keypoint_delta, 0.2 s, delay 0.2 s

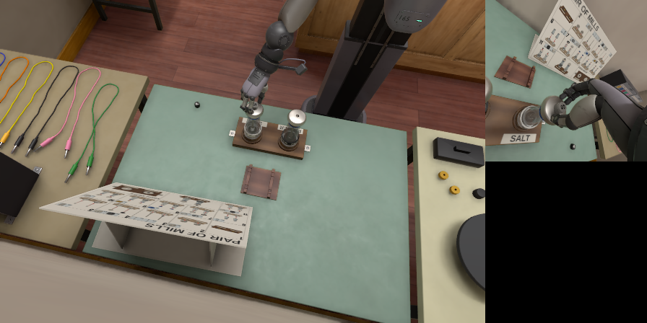R 47 700 494, 2 100 -1, -68 1 -74, 30, tips 13 18 105, 20 61 105, 5 60 105, -8 34 55. Base. Camera 897, 1 91 41, 100 -2 0

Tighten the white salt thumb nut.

R500500500490500489510500511t500509500i499492500m501492500r500500500 B500500500
